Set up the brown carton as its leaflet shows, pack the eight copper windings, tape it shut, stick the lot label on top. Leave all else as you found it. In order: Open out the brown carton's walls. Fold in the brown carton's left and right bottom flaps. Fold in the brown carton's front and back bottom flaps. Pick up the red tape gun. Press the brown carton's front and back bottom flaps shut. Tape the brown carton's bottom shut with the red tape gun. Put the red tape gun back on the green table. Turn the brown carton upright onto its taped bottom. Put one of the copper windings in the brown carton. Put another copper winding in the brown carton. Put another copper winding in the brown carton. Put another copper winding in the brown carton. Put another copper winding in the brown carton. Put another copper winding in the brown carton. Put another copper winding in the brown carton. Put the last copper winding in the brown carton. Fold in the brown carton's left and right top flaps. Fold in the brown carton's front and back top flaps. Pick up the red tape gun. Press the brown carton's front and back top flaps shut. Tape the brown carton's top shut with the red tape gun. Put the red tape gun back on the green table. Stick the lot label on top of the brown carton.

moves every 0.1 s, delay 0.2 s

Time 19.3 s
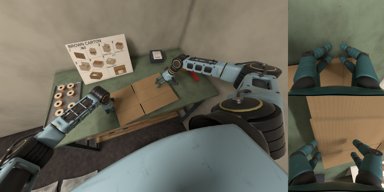C557 R534640370473596510413480455084t519447630i519548631m481548631r481451631e599564311 L439656327493598519459479589020t519518631i519482631m481481632r481518631e408591248 E472557

R470454486i500489501m500489501r500510501e498490505 L501501499
R463457483499499503500t500514502r500510500e494494508
R457462480498499503500e489501511 Lm500496501
R451468477e486505513
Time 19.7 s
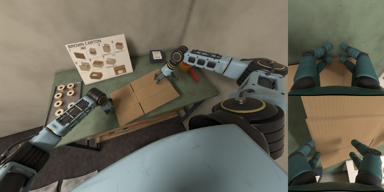C557 R528625368473596511413481455085t519439629i519541632m481541632r481448631e598561312 L438656327495598521459479589019t519518631i519483631m481481631r481518631e406591247 E472557

R449474476e481508516 L504500501501499497500i500498501
R453478478498500503500t500513501i500496499m500496499r500509500e479509516 L499499499503499492500i500497501
R455484478t500503500i500511499m500510499r500493499 L497499498506499485500m500498500
R455491479t500502501r500491500 L496498497509500480500m500499500
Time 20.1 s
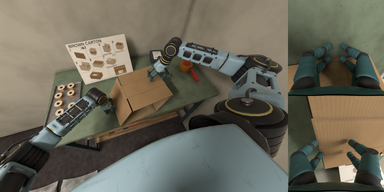C557 R514614361472596509413479455071t519450631i519537632m481538632r481458631e594562317 L439656327497598521458480588019t519518631i519483631m481480632r481518631e407592247 E472557

R454497478499499503500i500511500m500511500r500488500 L495498497510500477500m500501500
R454503479r500490499 L494498497510501476500i500496502
R455506480500500501500t500504501r500495499 L494499497509501476500i500495502m500502500
R457510482502501497500r500499500 L494499497509501476500m500502499
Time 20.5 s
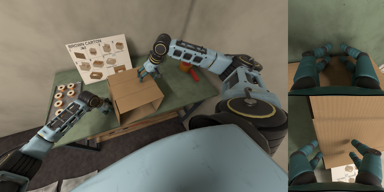C557 R499611354471595508414477454080t518450631i519547631m481546631r481451631e585567322 L438655327518594530454481587018t519518631i519484630m481479632r481518631e401593238 E472557

R459513484503502494500r500502500 L492496496508500477500i500494502m500502499
R468512488503502494500r500503501 L483479492507500483500m500502499
R479508491 L473458488505500489500i500493502m500502499
R488505494502501498500r500502500 L467441485i500499501
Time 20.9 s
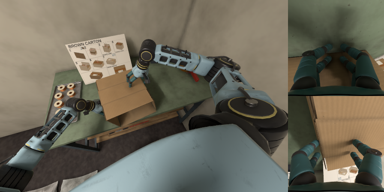C557 R485614349475596510413482455080t518452632i519549631m481548631r481449631e571572327 L437654326542583538450486586019t519518631i519483631m481481631r481518631e398595230 E472557

R491504495t500499499i500497500 L465437483501500496500i500502499m500501500
R487507493502500498500 L463449482i500503499
R481511490502500497500i500497500 L461465482500501498500
R477515488502501496500 L460478481
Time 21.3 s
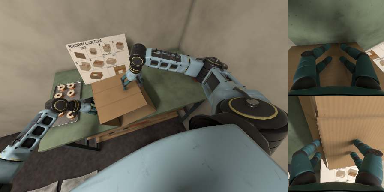C557 R481616347477597512412484456080t518453632i519550631m481548631r481451631e568573327 L428638322547578541449486585023t519518631i519479632m481482631r481518631e392589223 E472557

R475518487502501496500i500496501 L459483481i500501500
R476520488502501496500i500495501 L459485481
R479519489502501496500 L462486482e490484485
R486514492i500495501 L474489487e493488490
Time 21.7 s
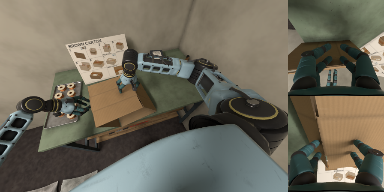C557 R474620343481597513411488456082t518452631i519550630m481548631r481452631e560575328 L415628316548577541449487585021t519518631i519481631m481482631r481518631e387584216 E472557

hold
R498507497501500499500 L497498498
Ri500501501 L499500500
Ri500502501
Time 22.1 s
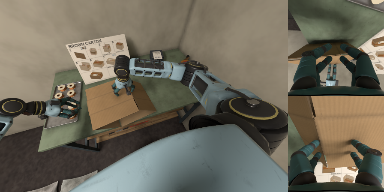C557 R468624341483598514410491457076t518452631i519544631m481548631r481452631e553577329 L404624311549577541449487585020t519518631i519482631m481482631r481518631e384580213 E472557

Rt500501501i500503501
Ri500504501
Ri500505501
Ri500506501 L499500500
Ri500507501
Rt501502500i500508501
hold
Ri500509501
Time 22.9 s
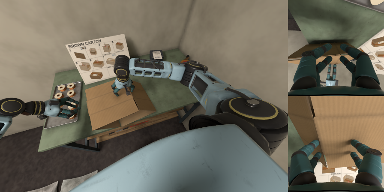C557 R467624341483598514410491457076t519452631i519544631m481548631r481452631e552577328 L404624311549577541449487585020t519518631i519482631m481482631r481518631e384580213 E472557

Ri500509501
Rt500501500i500510501
Ri500511500 L500498499500500501500
L500493497499500503500
R499508498i500511499 L501489496499500504500
L501486495498500505500
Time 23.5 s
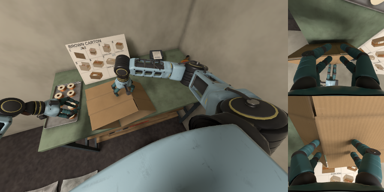C557 R467624341483597514410490457077t519452631i519546632m481548631r481452631e553577328 L404624311548578541449487585020t519518631i519482631m481482631r481518631e384580213 E472557

Rt500499500 L502486495498499505500
Ri500502500 L502485495498499505500
Rt499499500i500500501 L502485495499500505500
Ri500498501 L502485495498500505500
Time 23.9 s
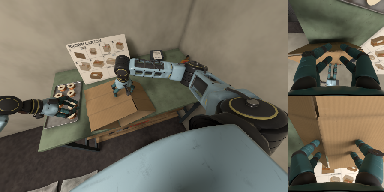C557 R467624341483597514410490457086t519452631i519555630m481548631r481452631e553577328 L405620310543581539450486585020t519518631i519482631m481482631r481518631e383577211 E472557

Ri500496502 L502486495498500504500
Ri500494502 L502485495498500504500
Ri500493502 L502485495498500505500
Ri500493501 L502485495498500505500
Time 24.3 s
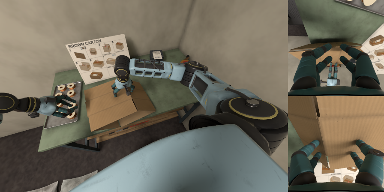C557 R467624341482597514410490457087t518452631i519555630m481548631r481452631e553577328 L405615308538584538450485585020t519518631i519482631m481482631r481518631e382574211 E472557

Ri500494501 L502486496498500505500
Ri500494501 L502486496498500505500
L503486495498500505500
Rt501501500i500494501 L503485495499500505500
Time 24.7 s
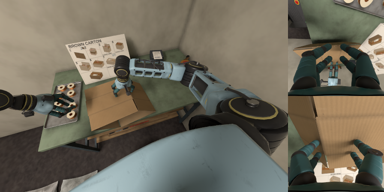C557 R467624341482597514410490457083t518451631i519551631m481548631r481452631e553577328 L406610307533587536451484586020t519518631i519482631m481482631r481518631e381572212 E472557

L503485495498500505500
Ri500493502 L502485496498500505500
R508500503502500499500 L502488497
R519490508501499501500i500492502 L502493498499500502500
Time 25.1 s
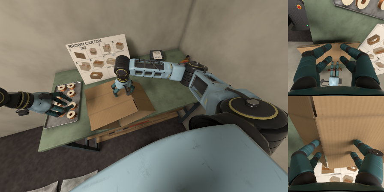C557 R467624341482597514410490457082t519452631i519550630m481548631r481452631e553577328 L406606305528589535452482586020t519518631i519482631m481482631r481518631e381571212 E472557

R531481514500499502500
R540475517499499504500i500492501 L502498499
R544475518498499504500i500498500e543482497
R544476519498499504500i500501499
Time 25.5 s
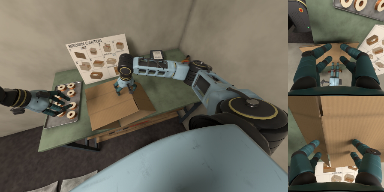C557 R474621343481597514411488456076t519452631i519544632m481548631r481452631e563575328 L407603304526591533452482586020t519518631i519482631m481482631r481518631e381570212 E472557

R544477520498499504500i500503499
R543478519498499503500i500505499
R542476518499499503500
R539472517
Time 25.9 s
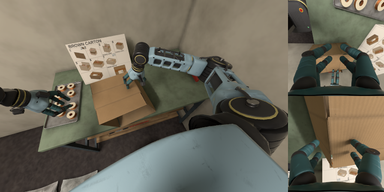C557 R488613350475596511412483456076t519452631i519544632m481548631r481452631e577569326 L407603304526591533452482586020t519518631i519482631m481482631r481518631e381570212 E472557

R536468516
R533465514
R526469510499500500500
R516480506
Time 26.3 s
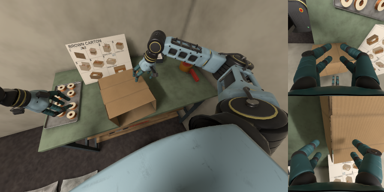C557 R500604356473596510413480455079t519452631i519548631m481548631r481452631e586564322 L407603304526591533452482586020t519518631i519482631m481482631r481518631e381570212 E472557

hold
hold
hold
hold
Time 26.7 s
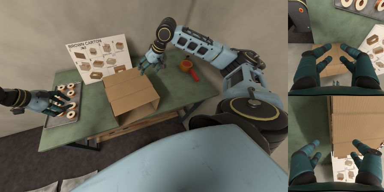C557 R506597359473596510413480455079t519452631i519548631m481548631r481452631e588561321 L407603304525591533452482586020t519518631i519482631m481482631r481518631e381570212 E472557

hold
hold
hold
L502499499
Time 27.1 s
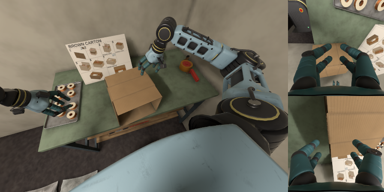C557 R506597359473596510413480455079t519452631i519548631m481548631r481452631e588561321 L407603304525591533452482586020t519518631i519482631m481482631r481518631e381570212 E472557

hold
hold
L501500498
hold
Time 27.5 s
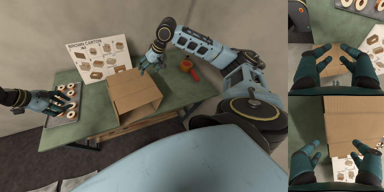C557 R506597359473596510413480455079t519452631i519548631m481548631r481452631e588562321 L407603304525591533452482586020t519518631i519482631m481482631r481518631e381570212 E472557

hold
L500499499
R500494499e499494501 L500494499e500494501
R500486499e499486501 L501486499e500486501
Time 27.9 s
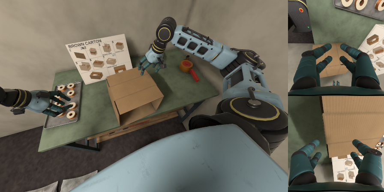C557 R506597358473596510413480455079t519452631i519548631m481548631r481452631e588562321 L407603304525591533452482586020t519518631i519482631m481482631r481518631e381570212 E472557

R501476499e499477501 L501476499e500477501
R501470498e499473501 L501470499e500473502
R501469498e499472501 L500469499e500472502
R500473499e499473501 L500473499e500474501
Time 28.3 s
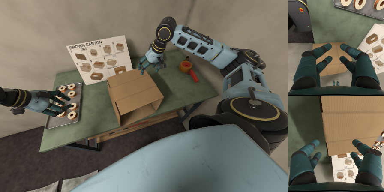C557 R506597358473596510413480455079t519452631i519548631m481548631r481452631e588560321 L407602304525591533452482586020t519518631i519482631m481482631r481518631e381568212 E472557

R500481499e499480500 L500482499e500480501
hold
hold
hold
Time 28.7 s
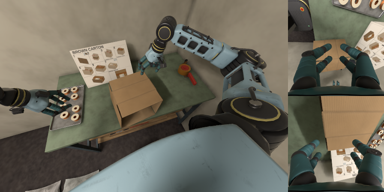C557 R506597358473596510413480455079t519452631i519548631m481548631r481452631e588561321 L407602304525591533452482586020t519518631i519482631m481482631r481518631e381569212 E472557

hold
R515505501506501499500t500488500i500512500m500512500r500488500 L505501499502489499500t500512500i500489500m500488500r500512500
R529512504511502499500t500485501i500518500m500518500r500482500 L509503500503478497500t500523500i500477500m500476500r500523500
R540517505515502499500 L514505501504470496500t500534500i500466500m500466500r500534500
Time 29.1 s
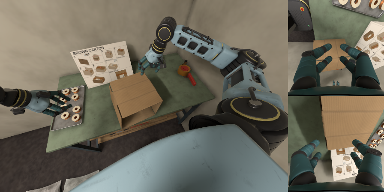C557 R506597358473596511413481455082t519450631i519549631m481549631r481450631e589561321 L408603304525591534450482585023t519520631i519481631m481481631r481519631e381569211 E472557

R544518505517503499500t500491499m500510499 L516506501504467495500t500537500i500461500m500461500r500539500
R544518506517503498500 L515506501504467495500t500526500i500470499r500530499
R543519507517503498500 L514507502504467495500t500516499m500481499
R540522507518503499500 L513507503505467495500
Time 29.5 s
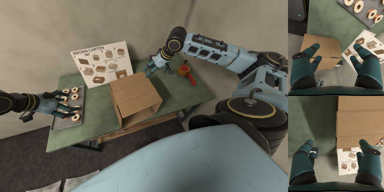C557 R520603362475592529411490455112t519435631i519565631m481565631r481434631e601556311 L411605305514588545422482560103t519560632i519442633m481442632r481558633e381570209 E472557

R538524506519503500500 L514507503505467495500t500502499
R534527504519503501500 L514508502505466495500
R529530503520502503500 L515508502505466495500r500501500
R522533502520502504500 L514510502506467495500
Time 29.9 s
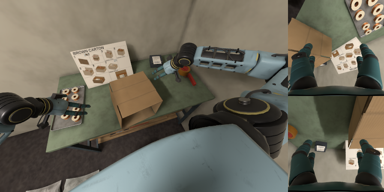C557 R533611365477584549409500458112t519434631i519566631m481566631r481434631e610548300 L416607307500585553405484526112t519566631i519435631m481434631r481565631e382574210 E472557

R515535501520501506500 L514512503507467496500
R507536499519500507500 L514517503509468496500
R502537498519500508500 L514521504512468497500
R499538498518500509500 L513529503516471499500
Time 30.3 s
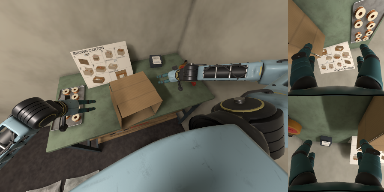C557 R539622367474569567409504460112t519434631i519566631m481566631r481434631e611546297 L420611308483581556402489487112t519566631i519434631m481434631r481566631e386582216 E472557

R497538498519499510500 L511537503520474501500
R495537498519498510500 L509548503525483505500
R492536498519497510500 L506555503529491509500
R490535498517495511500 L506560503531499512500
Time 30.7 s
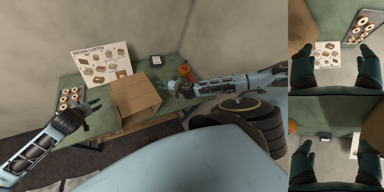C557 R539635367467551580409503460112t519434631i519566631m481566631r481434631e608555301 L423623310465569563411495455112t519566631i519434631m481434631r481566631e393593217 E472557

R489533498517493511500 L507561504532504512500
R488531498516492511500 L510558506531510511500e522520489
R488528497515492511500 L512553507529513510500
R490519497510494508500 L510537505520512507500
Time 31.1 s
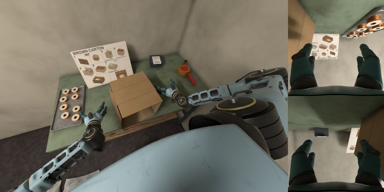C557 R535646367456530585411500454112t519434631i519566631m481566631r481434631e603568305 L425641314457537583411500454112t519566631i519434631m481434631r481566631e401602211 E472557

R494510497505496504500
L502507499
hold
hold
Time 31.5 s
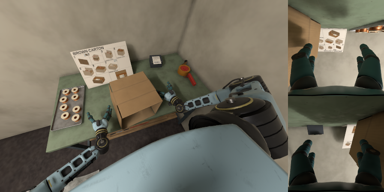C557 R533651367449519584414498449112t519434631i519566631m481566631r481434631e599576306 L427650315464519591407502463112t519566631i519434631m481434631r481566631e405605211 E472557

hold
L499500499
hold
L498500499
hold
L498500499
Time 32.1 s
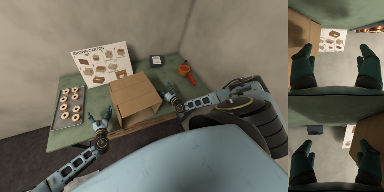C557 R533651367449519584414499449112t519434631i519566631m481566631r481434631e599576306 L427651315465519592407502464112t519566631i519434631m481434631r481566631e405605211 E472557

hold
hold
hold
R492499495e496501504 L508499502
R484499492 L516499506
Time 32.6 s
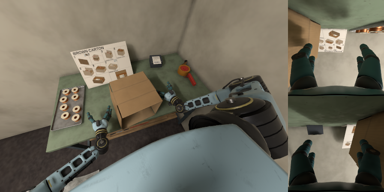C557 R533651367449519584414499449112t519434631i519566631m481566631r481434631e599576306 L427651315465519592407501464112t519566631i519434631m481434631r481566631e405605211 E472557

R478499489 L523500509
R477500489 L523500510
R484500491 L517500507
hold
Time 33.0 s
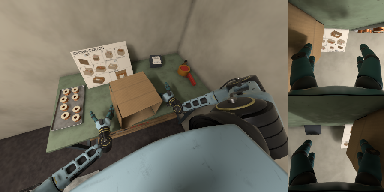C557 R527651364449519584414499449112t519434631i519566631m481564631r481434631e597577307 L433651318464519591407501463112t519566631i519436632m481434631r481566631e409608214 E472557

Ri500502499m500507498 Li500492497m500498499
Rm500511496 Li500489496m500496498
Ri500505498m500513496 Li500487495m500494497
Ri500506498m500515495 Li500485495m500493497
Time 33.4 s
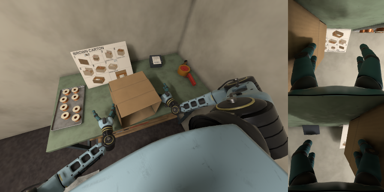C557 R525651363450519584414498449111t519434631i519562632m481557634r481434631e596578308 L435651319464519591407502463107t519566631i519443634m481438633r481566631e410608215 E472557

Ri500507497m500516494 Li500483494m500492497
Ri500507497m500517493 Li500482493m500491497
R498492498496500498500i500507497m500518492 L502493501496501498500i500480492m500491496
R498480499490500495500i500508497m500519492 L502480502489501495500i500479491m500490496
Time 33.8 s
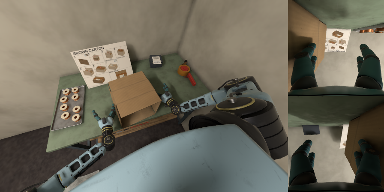C557 R525651364450519584414498449112t519434631i519563632m481559634r481434631e596578308 L434651319464519591407502463108t519566631i519442634m481438632r481566631e410608215 E472557

R498469499483500492500m500520491 L501469503483501492500i500479491
R498464498480500490500i500510496 L501464504480502490500i500481491m500489495e478484506
R498466496478501490500i500510496m500518491 L501466505479503489500i500481491m500489495e479482513
R497468496478501490500i500510496 L501469506478503488500i500482490m500489495
